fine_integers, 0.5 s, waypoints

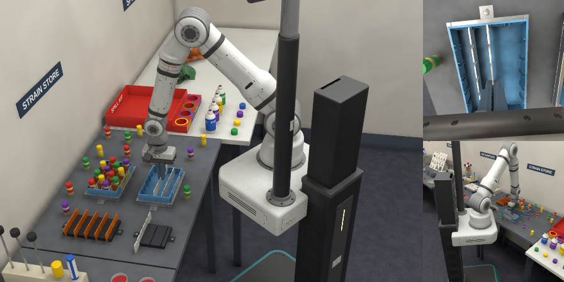R 377 276 53, 0 1 -100, 81 59 1, 1. Base. Camera -846 1051 1190, 63 -52 -57, -66 -75 -4
37721,27609,5311,14196,28018,95,94,0,0,0

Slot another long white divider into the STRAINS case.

37721,27609,4111,14234,28051,122,26,2,2,-3
